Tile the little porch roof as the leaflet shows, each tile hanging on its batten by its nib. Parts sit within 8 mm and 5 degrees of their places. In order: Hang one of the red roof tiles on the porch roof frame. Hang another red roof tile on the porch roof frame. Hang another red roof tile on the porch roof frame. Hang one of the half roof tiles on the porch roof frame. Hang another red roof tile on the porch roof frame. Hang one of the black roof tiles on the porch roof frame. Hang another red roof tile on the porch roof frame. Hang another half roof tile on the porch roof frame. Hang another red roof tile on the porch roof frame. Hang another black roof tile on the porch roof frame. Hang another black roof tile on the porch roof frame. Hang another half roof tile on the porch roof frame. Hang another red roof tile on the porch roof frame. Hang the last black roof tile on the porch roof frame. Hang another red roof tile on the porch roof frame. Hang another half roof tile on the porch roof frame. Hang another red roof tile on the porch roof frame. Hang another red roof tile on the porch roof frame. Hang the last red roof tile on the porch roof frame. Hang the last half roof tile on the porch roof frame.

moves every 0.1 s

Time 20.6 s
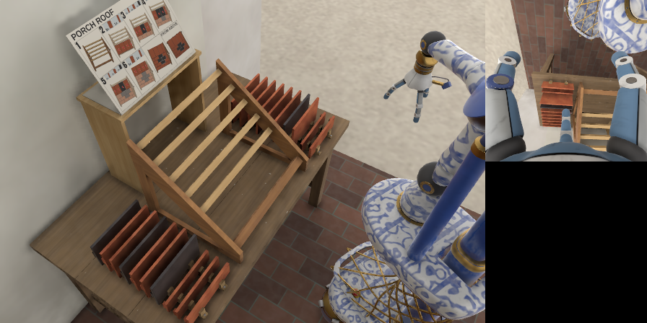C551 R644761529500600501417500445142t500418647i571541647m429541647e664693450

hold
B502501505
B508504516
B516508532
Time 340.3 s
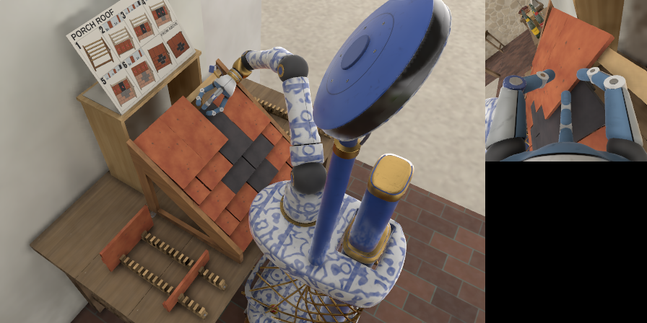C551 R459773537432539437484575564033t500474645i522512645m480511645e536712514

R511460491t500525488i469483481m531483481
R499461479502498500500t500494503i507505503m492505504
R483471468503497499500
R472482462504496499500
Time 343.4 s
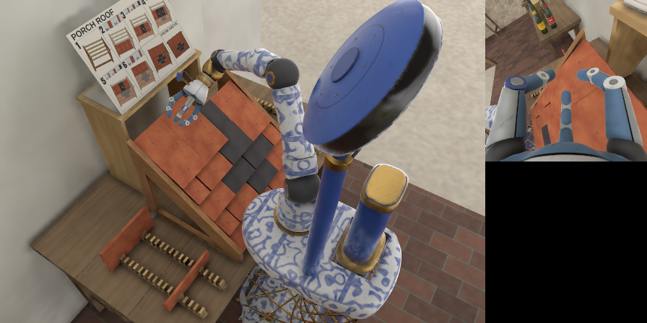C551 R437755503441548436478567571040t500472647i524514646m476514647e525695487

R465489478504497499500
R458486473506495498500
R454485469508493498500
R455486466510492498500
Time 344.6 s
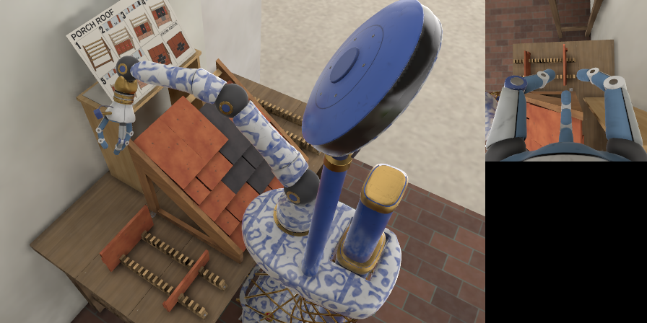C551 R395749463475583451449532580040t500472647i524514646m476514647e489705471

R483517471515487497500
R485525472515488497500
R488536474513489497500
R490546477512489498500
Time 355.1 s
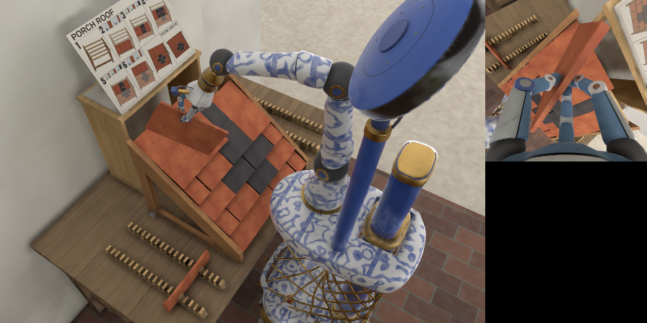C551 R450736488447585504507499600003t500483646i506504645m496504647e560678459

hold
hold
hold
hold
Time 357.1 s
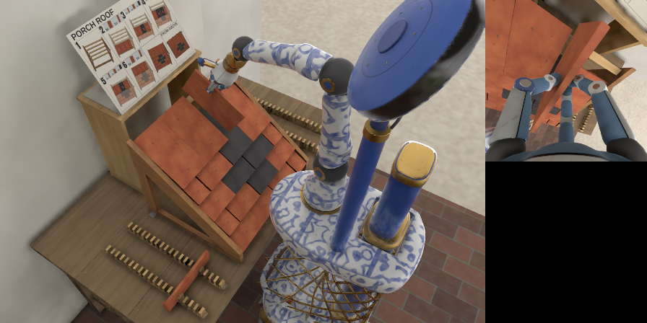C551 R469746533455585529553499585003t500483646i506504645m496504647e559678464

R497507502499501501500
R494515505499502501500
R493516506499502501500
R495510505499500501500
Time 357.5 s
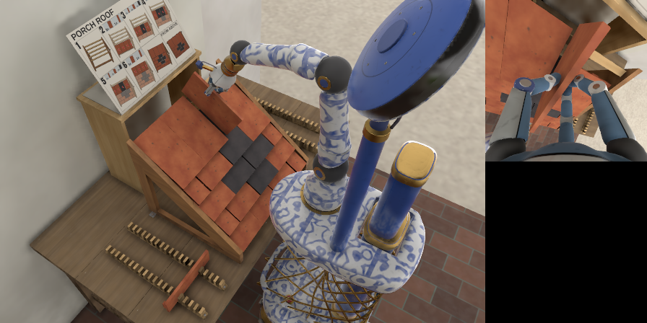C551 R467751534455585529554501584003t500483646i506504645m496504647e556678467

R503505509494496504500
R509501515489492507500
R511500520487490509500
R509501520487490510500
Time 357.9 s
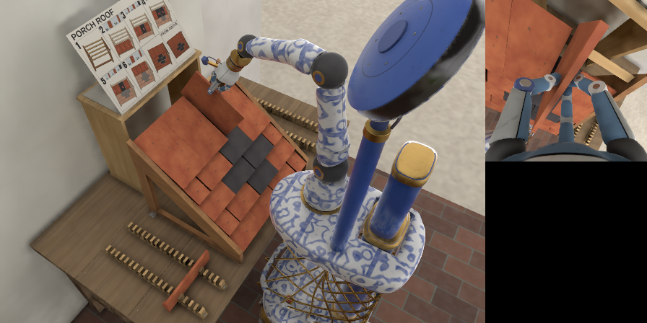C551 R469754540447584513546515587003t500483646i506504645m496504647e554680473

R508503519487490510500m535478463
R508505520486490509500
R507507522486490509500
R506510524486490509500
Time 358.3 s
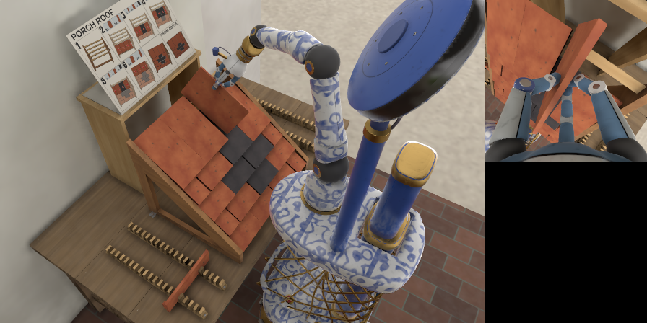C551 R472756548436576489530538588003t500483646i506504645m496504647e552684488

R505513524486490509500
R503516525486490509500
R500519524487490509500
R498522523487490509500
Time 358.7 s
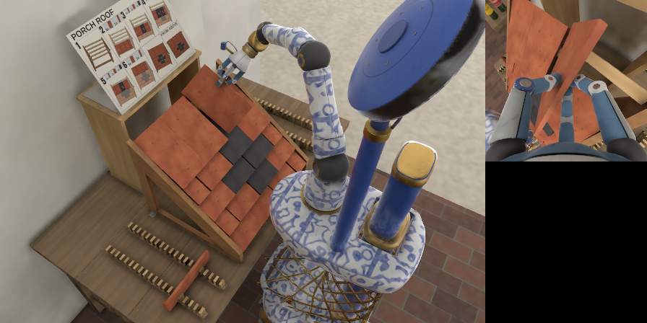C551 R473761556431565468513555583003t500484645i506504646m496504647e549697510

R496524521487490509500t500529482
R494525519486491509500
R493526516486491509500
R493526513488492508500
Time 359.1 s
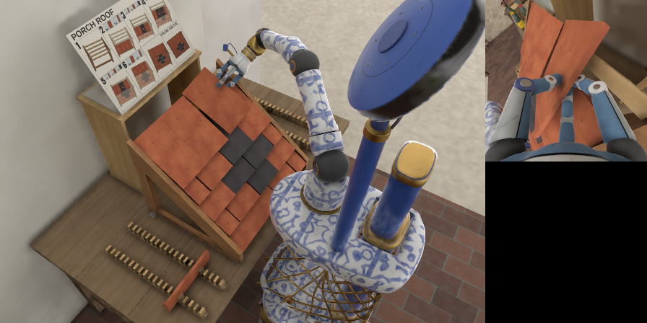C551 R471771565431545443491573568004t500485645i506505646m496505647e546721529

R498520506493495505500t500527483i467479466m535476462
R504510498m535476461
R506503495t500527483m535476462
R504502497
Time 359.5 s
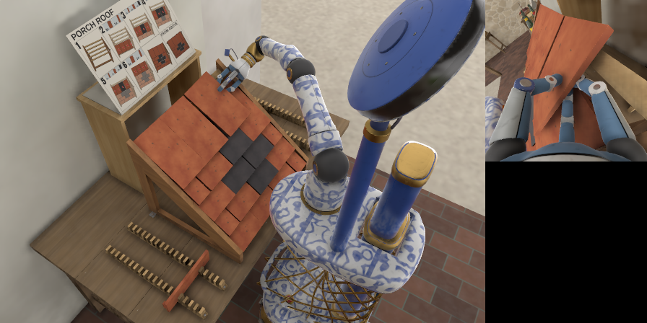C551 R472777565432538437484577562004t500486644i505506646m496506647e546731534

hold
hold
hold
R499500499501500500500t500521488i473482476m529480473
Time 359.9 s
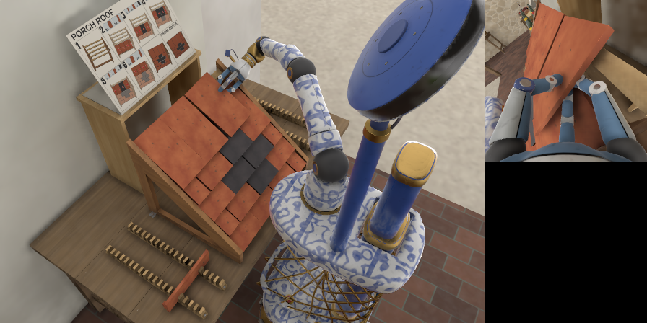C551 R472777565432538437484576563004t500486644i506506646m496506647e546730534

R498499499502500501500t500507497i490493494m511492493
Rt500499500i501500500m499500500
R499499499501500500500i501500500
Rt500498500i501499499m499500499
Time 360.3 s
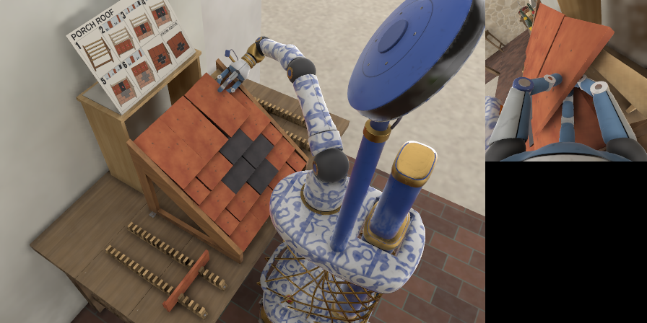C551 R471777565432538437483575564009t500484644i508509647m494508648e546730534

R501499500t500498500i501499499m499500499
R505500502t500493500i506502499m494502499
R511501503501501499500t500485501i516506499m482506498
R519503504502501498500t500483502i522508499m474510498
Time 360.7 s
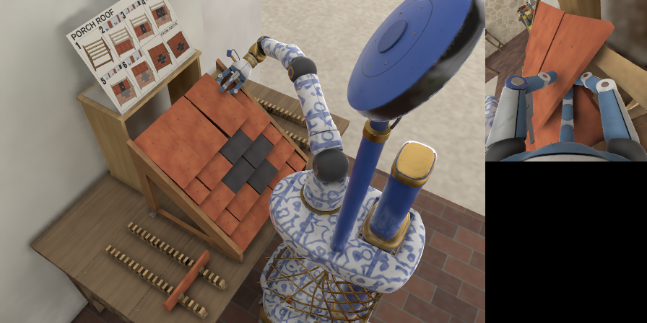C551 R474778566432539438484575564028t500473645i517512646m486511646e547729534

R524506504503502498500t500489502i520507499m475510498
R525508503505503497500t500496501m480507498
R521506503505504497500t500501500i501500500
R507500504503503498500t500503500i496499501m496502500
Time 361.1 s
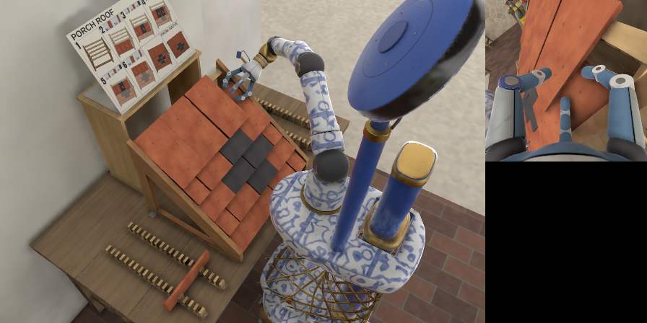C551 R483781567431545443490572569058t500466646i532517646m464519644e552723532

R493495504t500504500i495498501m507498502
R486494500m510496502
R486496494i498499500m509497502
R490498493m506498501
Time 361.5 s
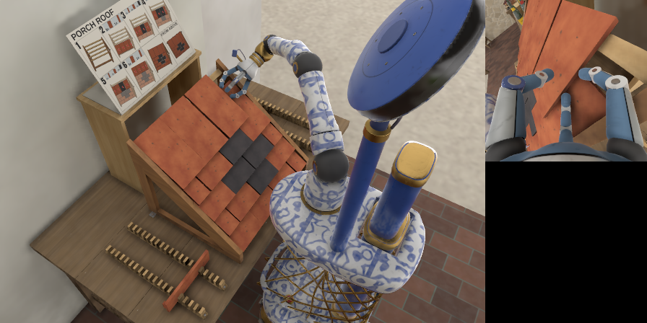C551 R479779567431546444491571570047t500470646i527515647m471516646e550723531

R495499495m503499500
hold
Rm501499500
hold
hold
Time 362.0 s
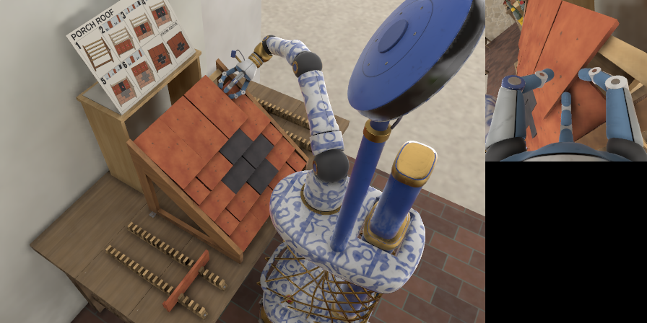C551 R478779566431546444491571570045t500470646i527516646m473516646e550722531

R507489499
R513479497501499500500t500508498i490494497m510494497
R515471485503497499500t500519493i477486489m523486489
R510472472505494498500t500528487i467481479m533481479
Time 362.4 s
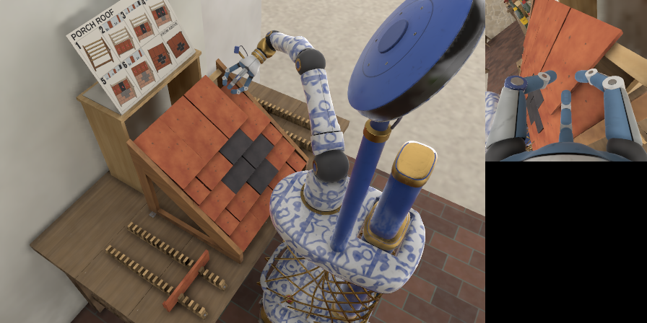C551 R481773565431547444490570571034t500474645i521512645m479512645e552715527

R499484458508492498500t500493503i507504504m492504504
R490499450510490497500i518511510
R486508447510489497500
R485511447510489497500
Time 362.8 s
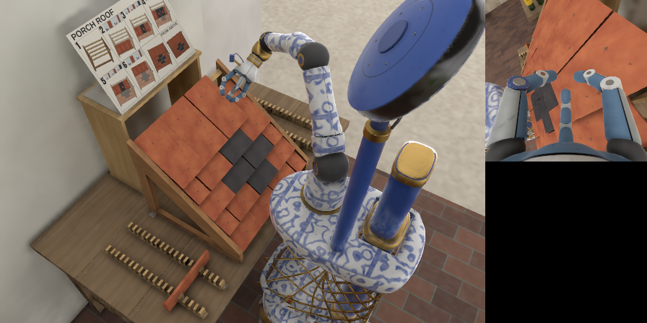C551 R480769544441557443483560578035t500473647i521512646m478512646e551701514

R485512447510490497500t500500499
R485513447510490497500
R486513448510490496500t500499500m500501500
R486513448510489496500t500499501
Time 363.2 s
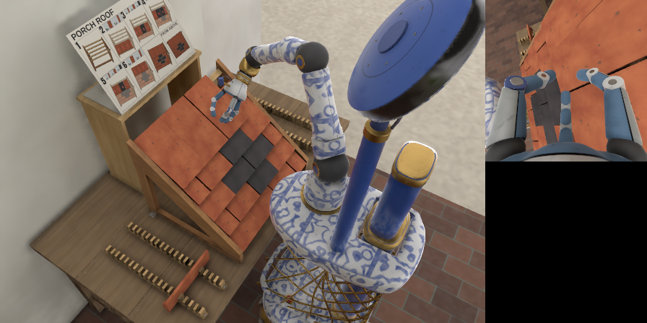C551 R474776522452567444473549583039t500473646i524514647m476513647e547692502

R485512447510490497500
R485512448510490497500
R485512448510490497500
R485513447509490497500
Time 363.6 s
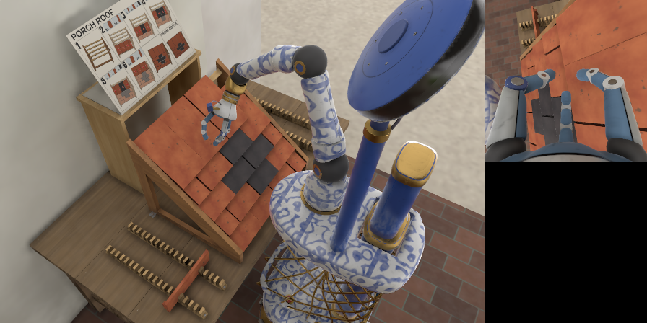C551 R468781499463577449462538584040t500472647i524514647m476514647e544687490

R486513447509490497500
R486513447510490497500
R485513447510490497500
R485513447510490497500
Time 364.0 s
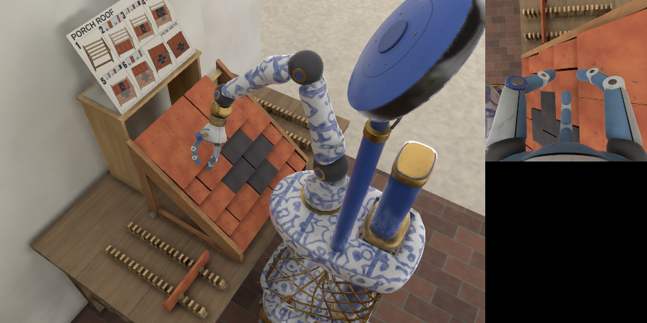C551 R463787477473585455451528583040t500472647i524514647m476514647e540685482

R485513448510490497500
R486513448510490498500
R485514447510490498500
R486515447510490498500
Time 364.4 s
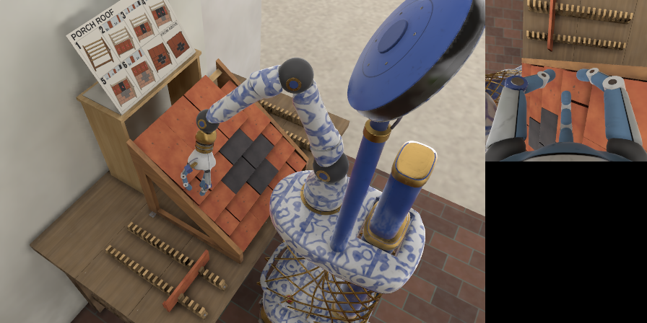C551 R458793458482591464442519579040t500472647i524514647m476514647e532686474

R486519449510491497500
R486522451509491498500
R487526453509491498500
R488529454509492498500
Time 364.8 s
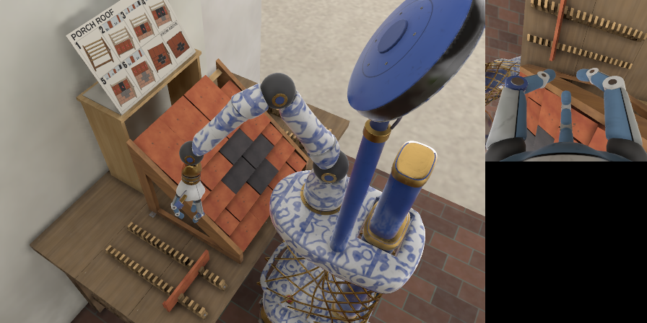C551 R452801436490596475432511572040t500472647i524514647m476514647e519692464

R488532455508492498500
R488534457508492498500
R488534458508492499500
R488534457508492499500
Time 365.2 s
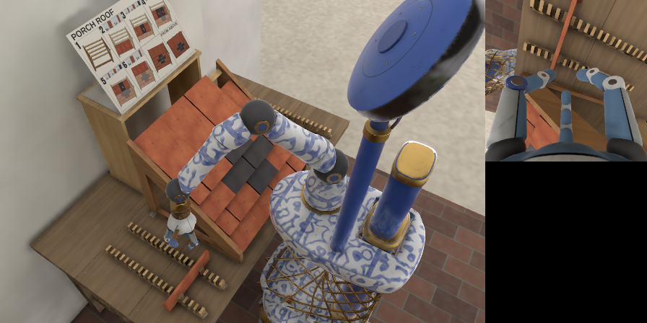C551 R446817415496599488423505563040t500472647i524514647m476514647e506703449

R489535458508492499500
R490537461507492499500
R492536469506494499500
R494533478504496499500
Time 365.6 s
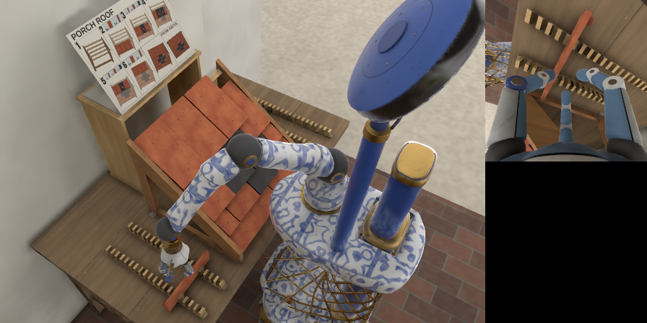C551 R443832399500600498416501555040t500472647i524514647m476514647e497719433

R496526488502498500500e490525489
R498518494
R499509498500499501500
hold
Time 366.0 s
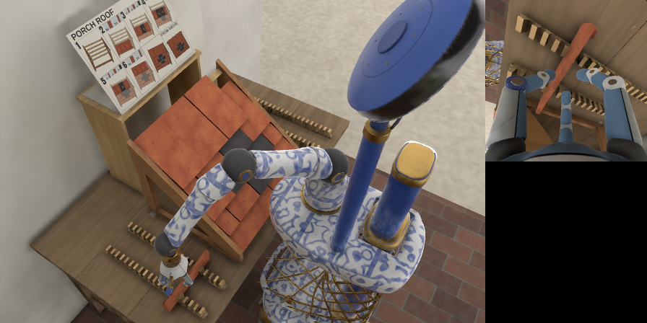C551 R441841396500600500415500553040t500472647i524514647m476514647e494727429

R500500500
hold
R501502502t500504500i497498500m503498500
R507511510t500506500i495497500m505497500
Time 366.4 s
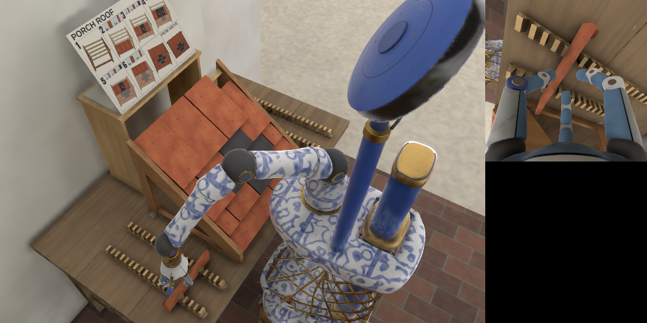C551 R441841396499600500415499553038t500473647i524514647m476514647e494727429

R513522518t500506500m505497500
R512523518t500506500i495497500m505497500
R508519512t500506500i495497500m505497500
R504511506t500506500i495497500m505497500
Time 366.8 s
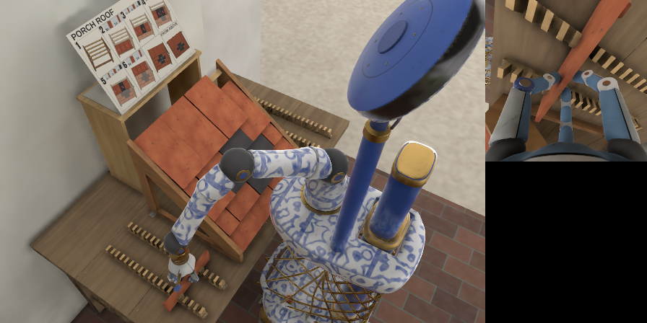C551 R446851402500600500415499553022t500482647i517510647m483510647e493728431

Rt500506500i495497500m505497500
R500501500t500500499i495497500m505497500
Rt500499499i495497499m501499499
Ri494496499
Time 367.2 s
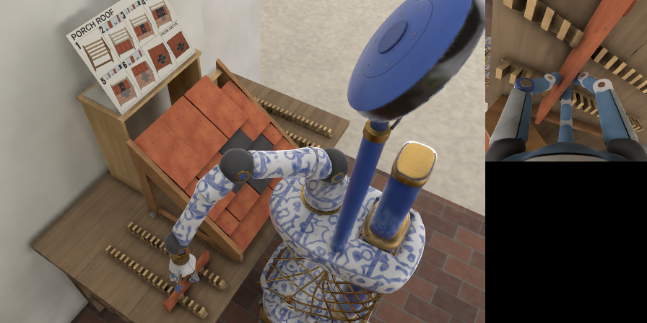C551 R446851403499600500415499553015t500482647i512507647m487508647e493729431

Ri495497499
Ri495497500
Ri495496499
Ri494496499
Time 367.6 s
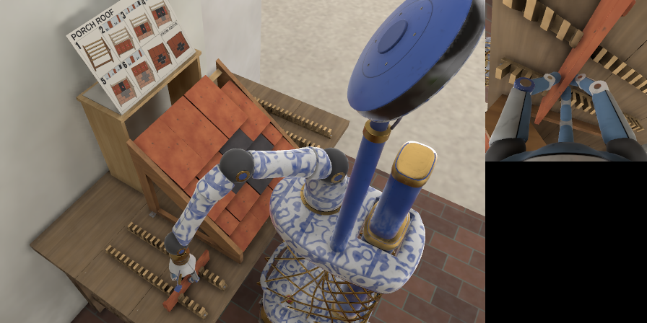C551 R446851403499600500415499553013t500482647i508506648m486508646e493729431

Rt500507497i491494494m507496496
Rt500518491i478486483m521488487
Rt500528483i469480469m531482475
Rt500530480i469479467m529482474
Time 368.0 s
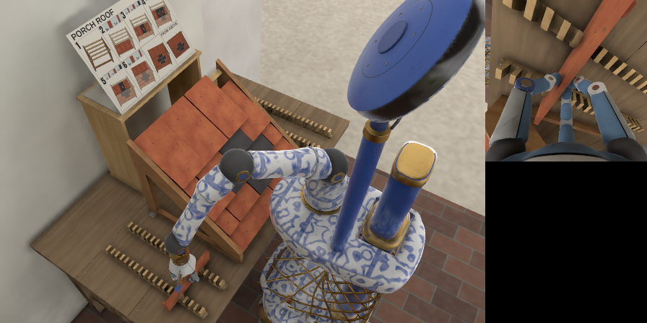C551 R446852403500600500415499553004t500484646i503505645m493505643e493729431

Ri470479468m529483473
Rt500529481i470479468
Rm528482474
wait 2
R500498501
hold
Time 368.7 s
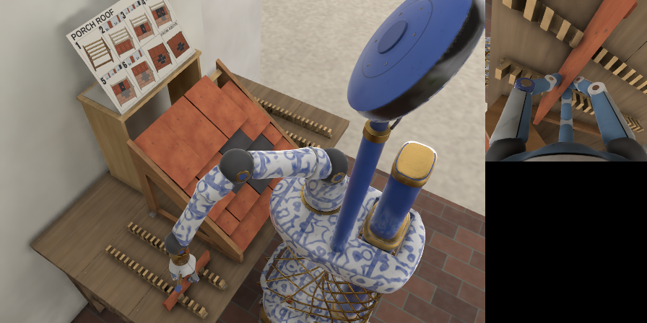C551 R446852403499600500415499553004t500484645i503505645m493505643e493729431

R500498500
R500498500
hold
hold
R500491500
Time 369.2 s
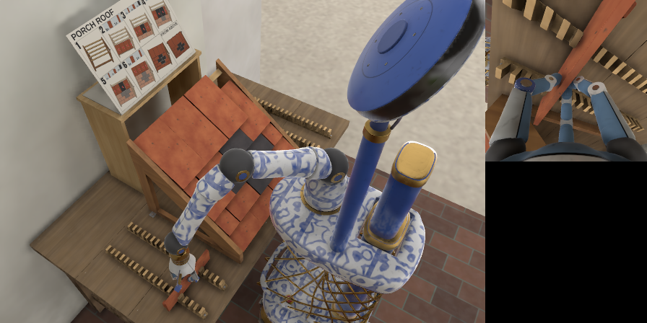C551 R446851403500600500415499553004t500484645i503505645m493505643e493729431

R500483500
R501472501
R501463502499501500500
R501453505
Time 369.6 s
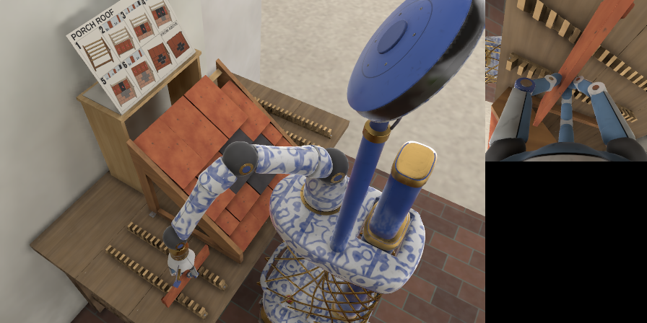C551 R446841403499600500415499553004t500485645i503505645m493505643e496721433

R502447507499502500500
R503445509499502500500
R504446512498502500500
R506449519497504501500
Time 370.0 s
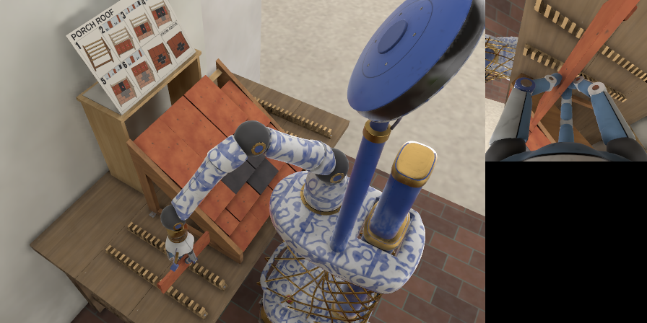C551 R447819407498600498417500555004t500484645i503505645m493505643e505707439

R508453526496506501500
R510462536494507502500
R512471545492509502500
R514478550492510502500
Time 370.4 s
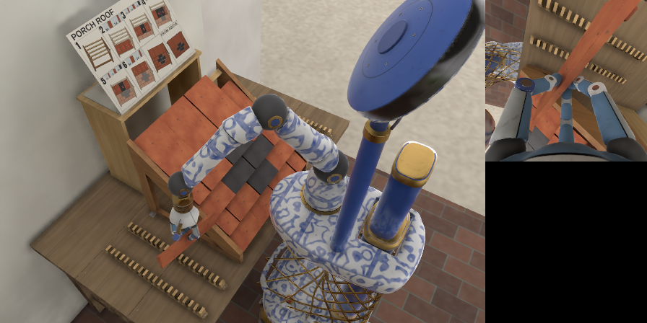C551 R451803421495599490423502563004t500485645i503505645m493505643e516694452

R515482551492510502500
R515485551492510503500
R515485552491511503500
R515485553491511503500
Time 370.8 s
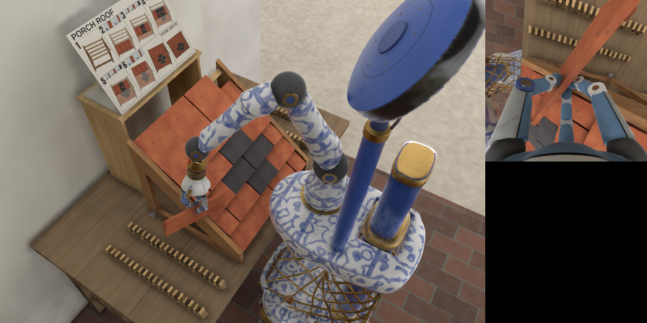C551 R457796442487597479433508574004t500485645i503505645m493505643e529686464

R515485552492510502500
R515485551492510502500
R515486551491510503500
R515486552491510503500
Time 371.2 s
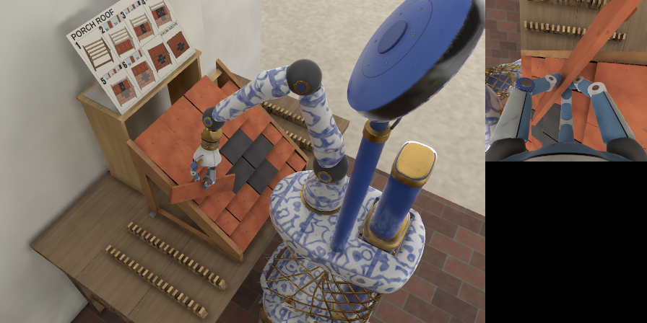C551 R463790464480593469444515582004t500485645i502505645m493505643e539683471

R515485552492510503500
R515485551492511503500
R516486551491511503500
R516486552491510503500
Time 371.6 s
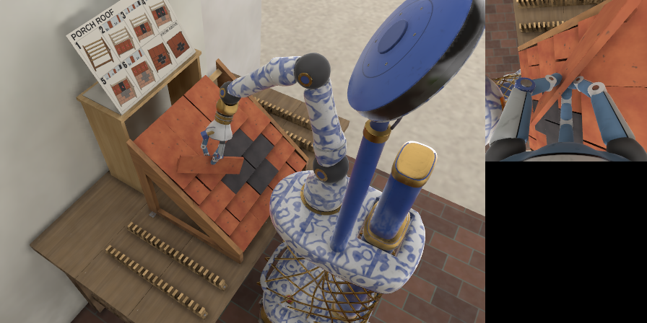C551 R469784486470587461457524587004t500485645i502505645m493505643e544682476

R515486552492510502500
R515486551492510502500
R515486551492511503500
R515486551492511503500
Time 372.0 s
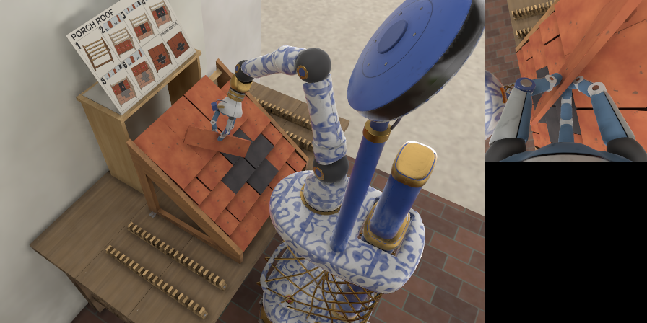C551 R475778508460581456469533589004t500485645i502505645m493505643e546684484

R515486551491510503500
R515487551491510503500
R516487551492511504500
R516486550492511504500
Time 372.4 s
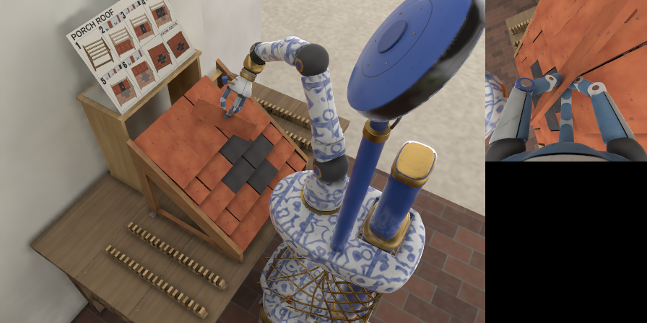C551 R480773527452574453479542588004t500485645i502505645m493505643e547689496

R515486550491510503500
R515487551491510503500
R515487551492511504500
R516488550492511504500
